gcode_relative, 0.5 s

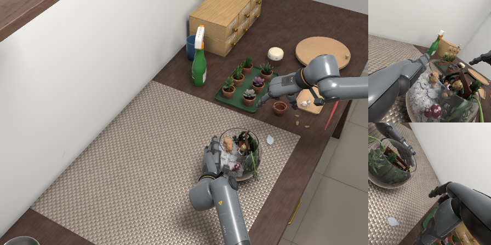R 556 -334 171, 14 -23 -96, 93 37 4, 71, tips 17 -13 122, 29 105 124, 6 44 75, -13 40 67. L 613 -127 82, -38 -82 -43, -91 42 0, 8, tips 58 -103 74, 32 -130 110, 6 -124 121, -19 -118 117. Camera 252 740 1206, 36 -59 -72, -86 -50 -2

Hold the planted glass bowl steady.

T1 G91 G1 X0.0 Y0.0 Z0.0 A0.0 B0.0 C0.0 S70.9
T2 G91 G1 X0.0 Y0.0 Z0.0 A0.0 B0.0 C0.0 S4.7
